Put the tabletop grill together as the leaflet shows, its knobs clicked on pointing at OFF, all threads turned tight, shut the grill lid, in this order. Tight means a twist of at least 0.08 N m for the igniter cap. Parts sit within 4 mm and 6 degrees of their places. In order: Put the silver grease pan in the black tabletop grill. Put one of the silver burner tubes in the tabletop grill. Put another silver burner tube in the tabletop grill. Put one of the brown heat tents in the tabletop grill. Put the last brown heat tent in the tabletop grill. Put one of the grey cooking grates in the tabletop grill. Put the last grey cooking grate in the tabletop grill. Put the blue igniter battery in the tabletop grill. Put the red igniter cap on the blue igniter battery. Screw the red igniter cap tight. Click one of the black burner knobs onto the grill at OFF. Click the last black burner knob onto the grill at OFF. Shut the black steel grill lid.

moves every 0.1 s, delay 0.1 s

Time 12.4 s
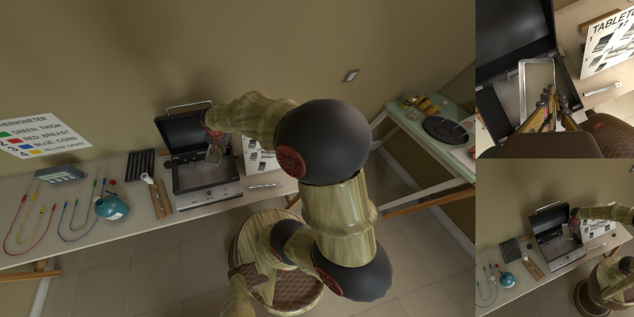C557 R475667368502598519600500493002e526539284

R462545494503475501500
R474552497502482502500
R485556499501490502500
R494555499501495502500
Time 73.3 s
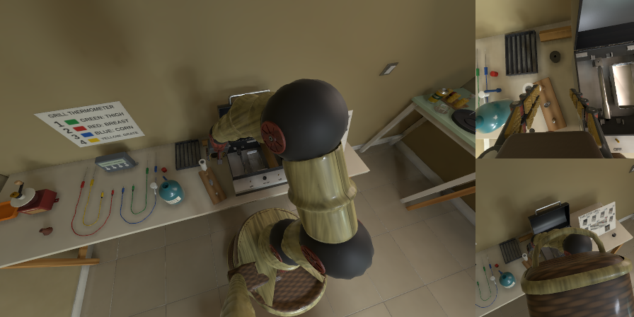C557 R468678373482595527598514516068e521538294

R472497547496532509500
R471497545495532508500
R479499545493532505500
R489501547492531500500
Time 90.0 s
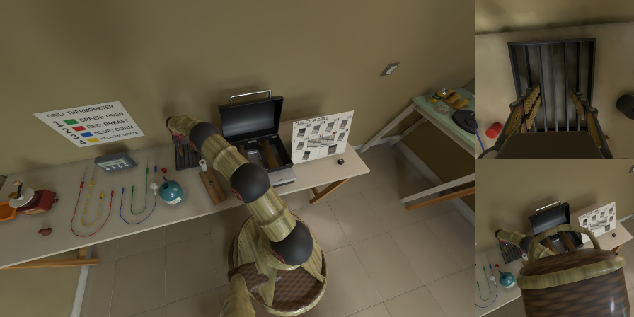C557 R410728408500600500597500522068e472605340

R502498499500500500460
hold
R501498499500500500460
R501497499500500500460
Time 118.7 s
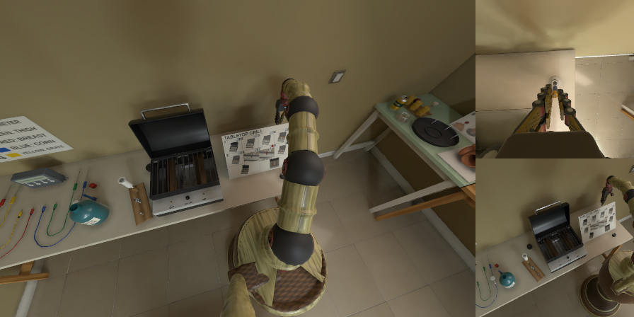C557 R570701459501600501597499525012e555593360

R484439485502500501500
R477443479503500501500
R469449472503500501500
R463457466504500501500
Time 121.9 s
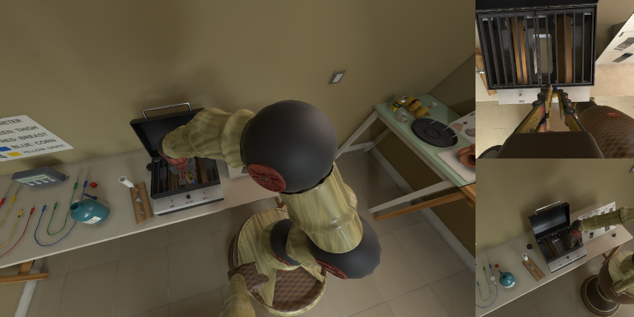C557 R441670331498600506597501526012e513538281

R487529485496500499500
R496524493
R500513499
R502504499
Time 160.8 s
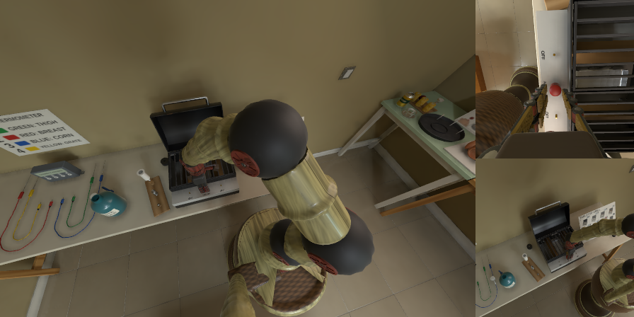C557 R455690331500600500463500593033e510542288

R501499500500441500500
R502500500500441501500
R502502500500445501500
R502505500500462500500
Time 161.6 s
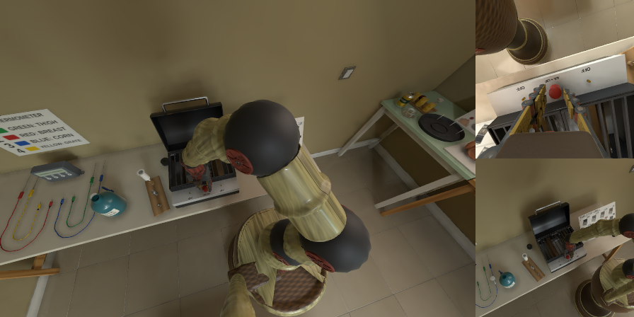C557 R455693331501600500400501497039e509543289

hold
hold
hold
hold
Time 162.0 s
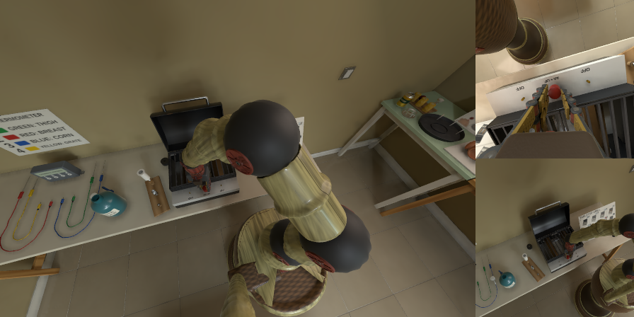C557 R455693331500600500400500497028e509543289

R502498500500504500495
R502499500500524500500
R502499500500545500500
R502499500500556500500
R502499500500558500500
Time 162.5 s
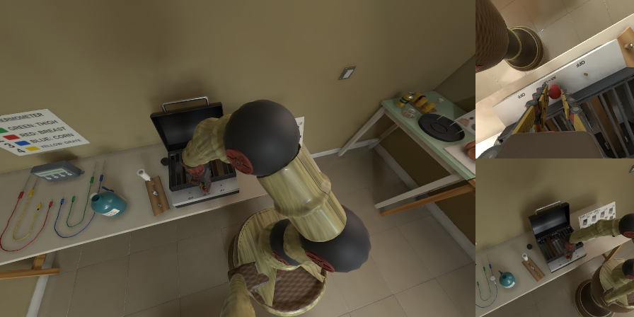C557 R455693331500600500404500529028e509543290

R502499500500559500500
R502499500500559500500
R502499500500559500500
R502499500500559499500
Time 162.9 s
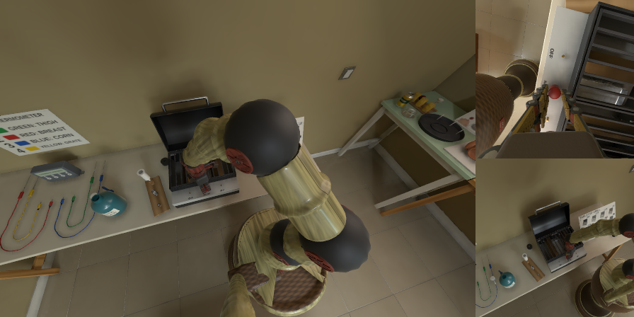C557 R455693331500600499458500591028e509543290

R502499500500559499500
R502499500500558500500
R502499500500559500500
R501499500500557500500
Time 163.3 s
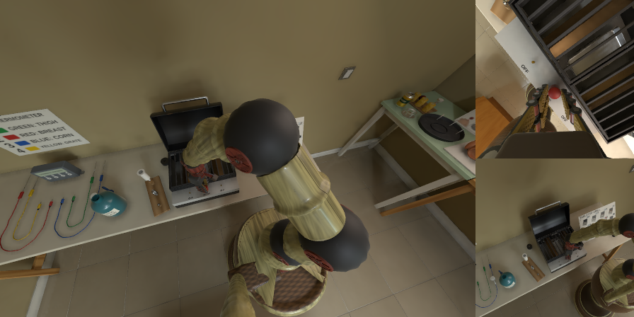C557 R455693331499600499540501592028e509543290

R501499500500548500500
R501499500500538500500
R501499500500530500500
R501499500501525500500
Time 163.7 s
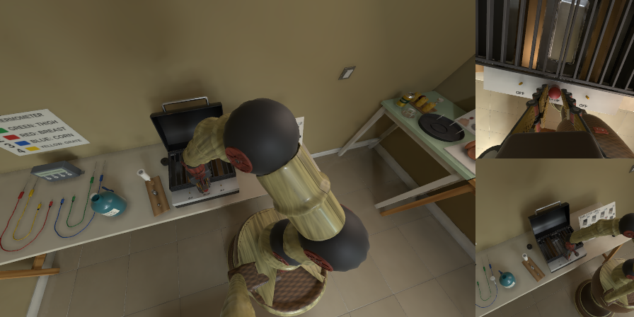C557 R455693331499600499589501545028e508543290

R501499500501522500500
R501499500500519500500
R501498500500515500500
R501498500500511500500
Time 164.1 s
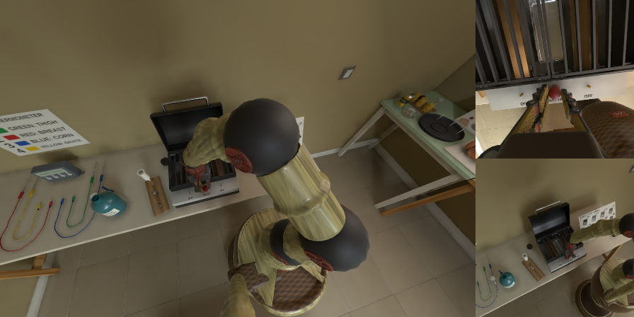C557 R455693331499600500599501514028e508543290

R501498500501507500500
hold
hold
hold
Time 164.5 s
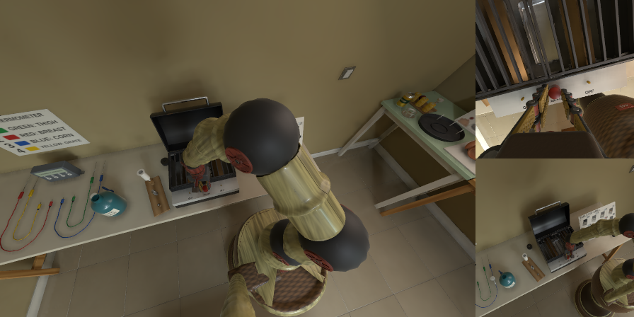C557 R455693331499600500600501504028e508543290

R501498500500500500511
hold
hold
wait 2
R502499499
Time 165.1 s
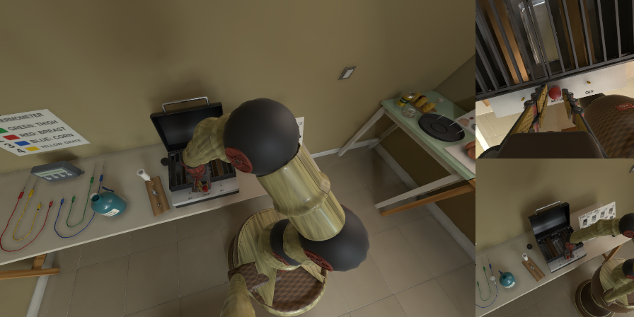C557 R455693331499600500600501504037e508543290

hold
hold
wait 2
R503483500500501500521e509496493
R508469500501504501500
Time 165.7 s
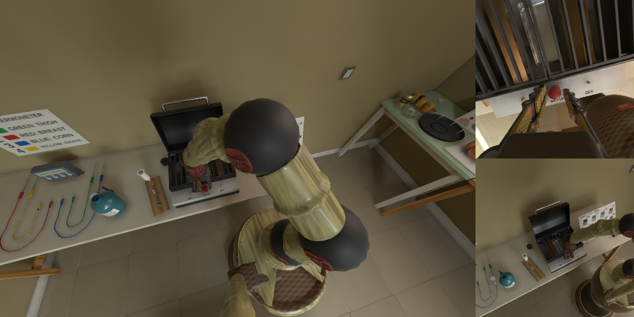C557 R455693331500600500600500504039e508543290

R526466503503512502500
R545474506504521503500
R557485510504527504500
R561493512504530504500
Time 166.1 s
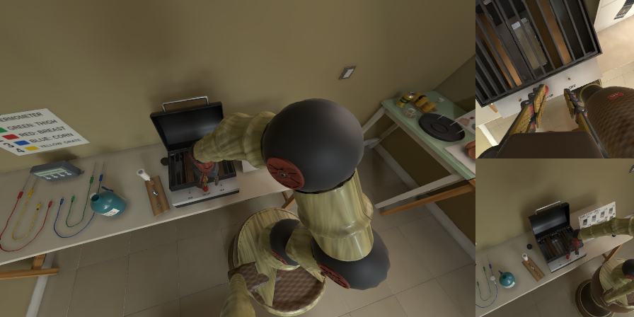C557 R468680333496600505598505483045e522537281

R561498514503531503500
R560499515502530503500
R561499515501530503500
R562498515500531502500
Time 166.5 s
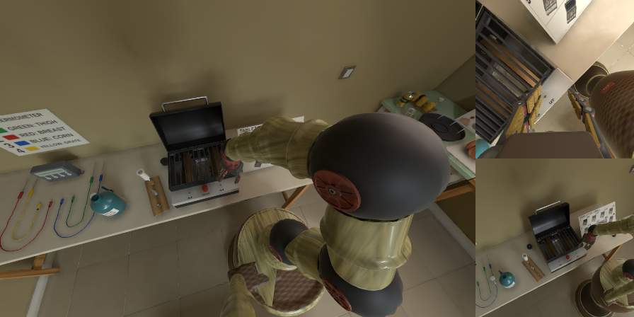C557 R489680339493599510585511448060e534534273

R562498516499531502500
R562499517498531502500
R562500518498530501500
R562500519498530501500
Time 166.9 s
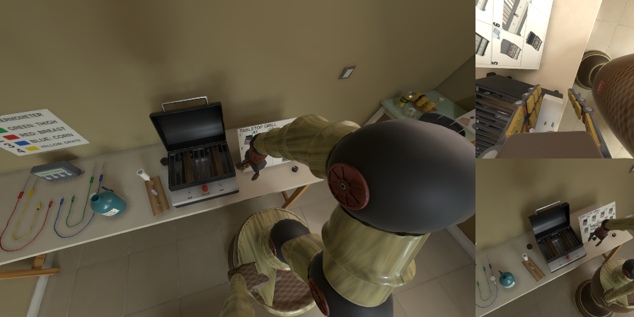C557 R514679346492599511553514416060e538534270

R562500519497531501500
R562500519497531500500
R561500520497530499500
R561500520496530499500
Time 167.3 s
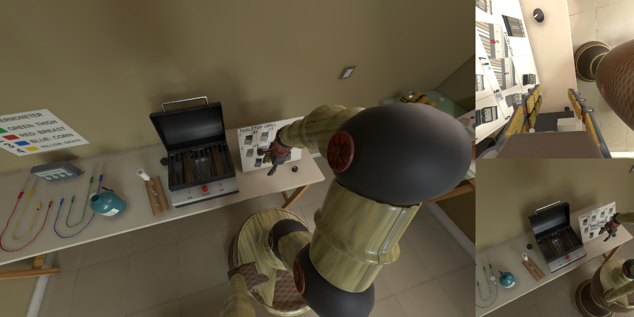C557 R542680355493599510507510401060e540534277

R561501520496531499500
R561501520496531499500
R560503520496530499500
R560506520496530498500
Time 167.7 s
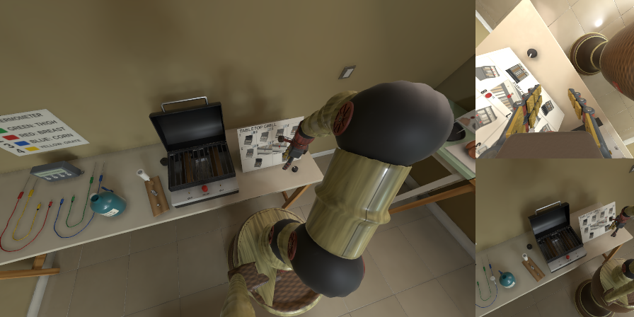C557 R566680364495600506463504407060e547536288

R557515519496529497500
R552525518497526497500
R541539514498521498500
R530549510498516498500
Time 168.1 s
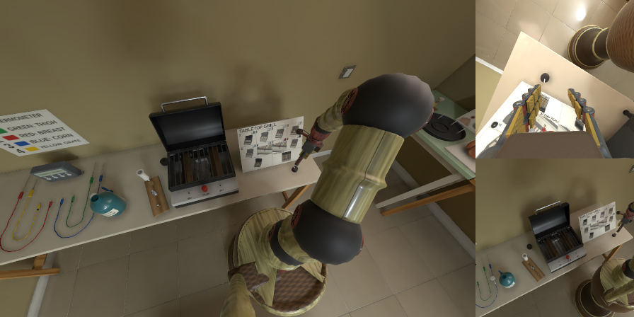C557 R588689372498600501431499428060e558542303

R517552505499510498500
R508548502
R502538500501501498500
R500527499
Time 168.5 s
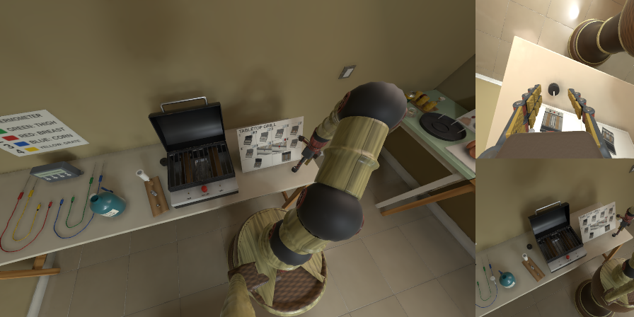C557 R595709374498600499422498437060e567554317

R499514499
hold
hold
hold
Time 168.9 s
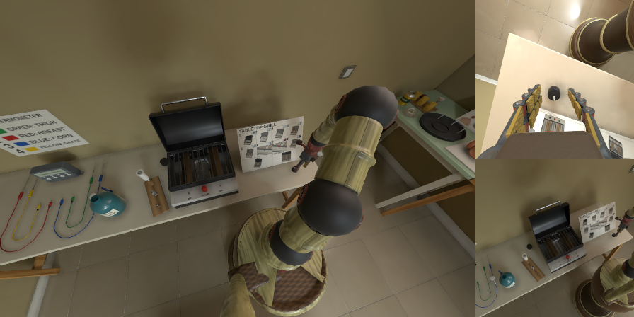C557 R595715374500600500422500437060e569559321

hold
hold
R498498499
hold
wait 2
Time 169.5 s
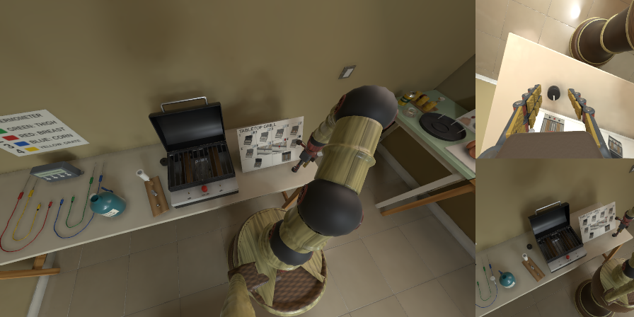C557 R594715374500600500422500437060e569559321

R497512503
R494525508
R493528509
R496520508
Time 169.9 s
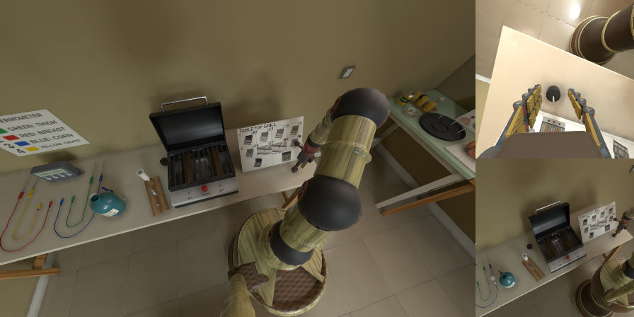C557 R593722377500600499422499437060e570563325

R497510503
hold
hold
R499498498501499500460
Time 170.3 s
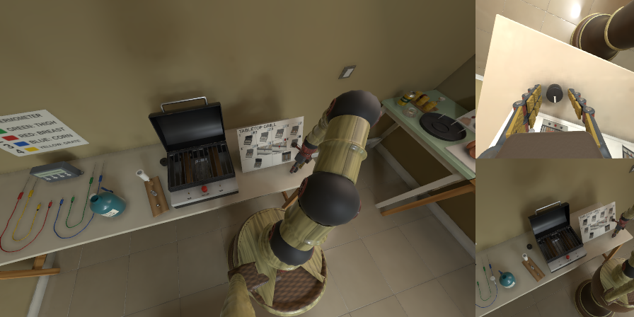C557 R592726378500600500422500437060e570567329

R500499499500499500460
R500499499500500500460
hold
hold
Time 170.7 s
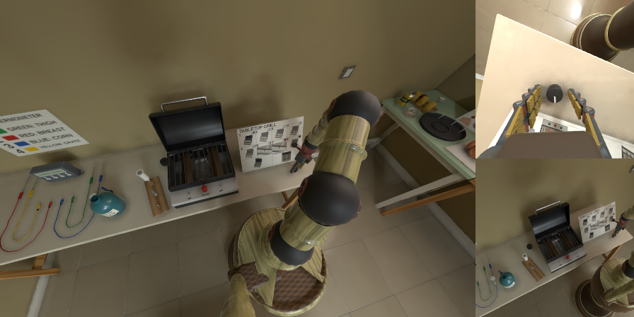C557 R592726378500600500423500437059e570567329

R499498498500500500460
R499498498500500500460
R499498499500500500460
hold
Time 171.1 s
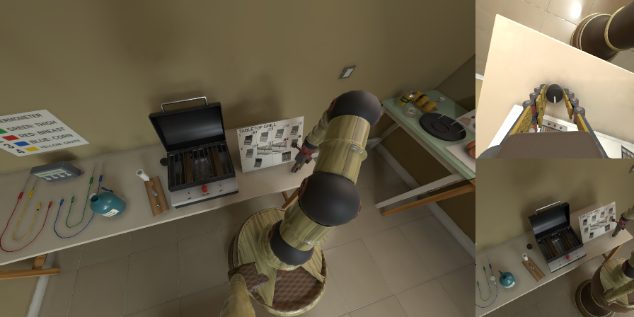C557 R592726378500600500423500437037e570567329

hold
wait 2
R500482498
R500464498
R500447499
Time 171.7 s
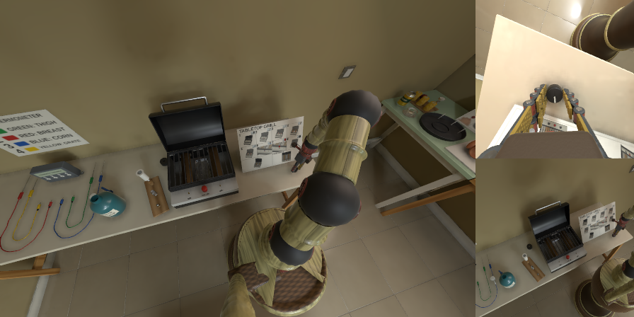C557 R592724378499600500423499437036e570565327

R498440498
R495436497500497500500
R490437494500493500500
R479442489501485501500
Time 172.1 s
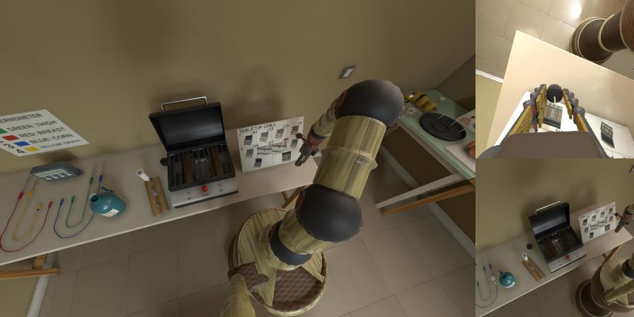C557 R591701378500600501423501436036e564551315

R467450484501478501500
R457465477502471501500
R451478474503467501500
R448489473503465501500
